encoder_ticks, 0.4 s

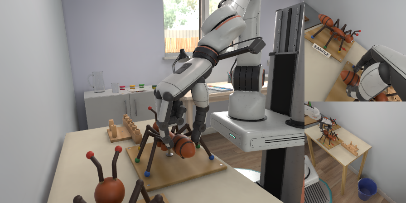R joints -47 1 122 -48 36 54, 464 355 807, 0 0 -100, 97 24 0, 29, tips 21 31 176, 21 102 178, 9 61 103, -14 57 91, -30 55 82. Torso joints 315. Base. Camera 582 763 992, -12 -97 -21, -99 13 -5
1513,2059,3434,1498,2459,2657,29,21,31,176,21,102,178,9,61,103,-14,57,91,-30,55,82,315,0,0,2048

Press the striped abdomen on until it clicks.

1513,2049,3421,1514,2480,2626,10,21,42,175,22,90,177,9,62,104,-14,57,93,-30,55,84,315,0,0,2048
